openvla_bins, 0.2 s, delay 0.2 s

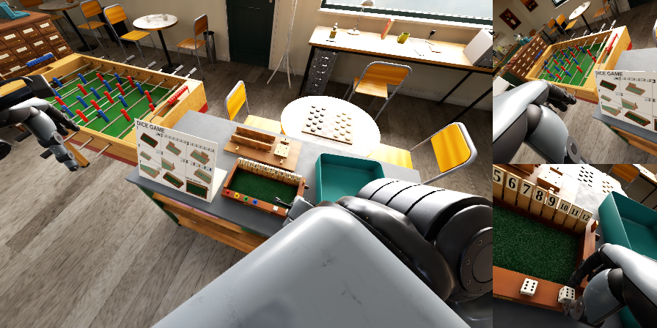R 189 207 760, -19 63 75, 59 -53 61, 4, tips 16 32 123, 25 60 124, 6 45 63, -14 43 56. L -363 -39 362, 0 59 81, 56 67 -49, 96, tips 17 13 122, 29 -106 123, 6 -107 125, -18 -107 121. Base. Head -34 54. Camera 792, 0 -59 -81

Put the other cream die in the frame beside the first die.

130 127 129 128 129 127 0 128 128 128 128 128 128 128 128 128 128 128 128 128 128 128 128 128 128 255 128 128 128 128 128 128 128 128 128 128 128 128 128 128 128 128 128
